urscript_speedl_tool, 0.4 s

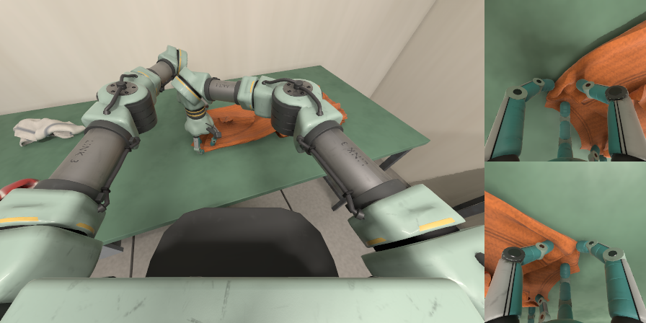R -147 456 434, -3 100 5, -95 -1 -32, 41, tips 0 -29 147, 24 14 147, -25 14 147. L -208 456 613, 5 99 11, 95 -8 31, 40, tips 0 28 146, 24 -14 146, -24 -14 146. Base. Head 0 52. Camera 1274, 0 79 61, 100 0 0

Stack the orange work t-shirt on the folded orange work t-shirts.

speedl(in_tool([-0.004, -0.006, 0.000, 0.00, 0.00, 0.00]), a=5) # right
rq_move(205) # right
set_thumb([0.000, 0.012, -0.001]) # right
set_index([-0.012, -0.008, 0.000]) # right
set_middle([0.015, -0.007, 0.000]) # right
speedl(in_tool([-0.005, 0.007, 0.000, 0.00, 0.00, 0.00]), a=5) # left
rq_move(204) # left
set_thumb([0.000, -0.014, 0.000]) # left
set_index([-0.012, 0.006, 0.000]) # left
set_middle([0.014, 0.008, 0.001]) # left
set_base([0.000, 0.000, 0.000])
set_head([0.00, 0.00])
